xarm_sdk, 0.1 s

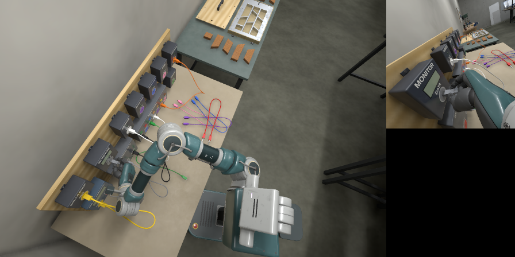R 626 -120 306, 81 -32 -49, -36 -93 0, 0, tips 12 48 119, 15 69 126, 7 45 62, -10 43 57, -22 42 51. Base. Camera 317 34 1211, -2 -40 -91, -98 -16 9
arm.set_servo_cartesian([626.1, -119.5, 306.4, 179.5, -60.7, -20.7])
arm.set_gripper_position(0)
arm.move_thumb(11.7, 48.3, 119.2)
arm.move_index(15.4, 69.0, 126.4)
arm.move_middle(6.5, 44.9, 62.4)
arm.move_ring(-10.4, 42.7, 56.5)
arm.move_little(-21.7, 41.8, 51.1)
base.move(0.0, 0.0, 0.0)

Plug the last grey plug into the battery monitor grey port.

arm.set_servo_cartesian([633.1, -118.6, 308.0, 179.6, -60.7, -20.8])
arm.set_gripper_position(1)
arm.move_thumb(20.3, 75.4, 101.7)
arm.move_index(25.3, 16.9, 97.6)
arm.move_middle(6.5, 44.9, 62.3)
arm.move_ring(-10.6, 42.9, 56.3)
arm.move_little(-21.3, 41.6, 51.3)
base.move(-0.6, 0.1, 0.0)
